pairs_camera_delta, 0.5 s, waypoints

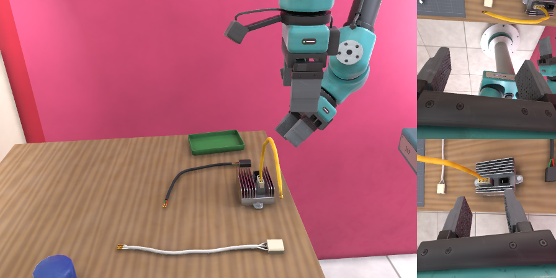R 179 -10 876, -67 73 8, -19 -27 94, 49. L 140 -75 602, 3 88 47, 7 -47 88, 94. Camera 548, -3 -88 -47

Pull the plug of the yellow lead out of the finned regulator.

R: position x=-23 y=+56 z=-18 rotation rx=+10.4 ry=+4.3 rz=+9.0 | L: position x=+0 y=+0 z=+0
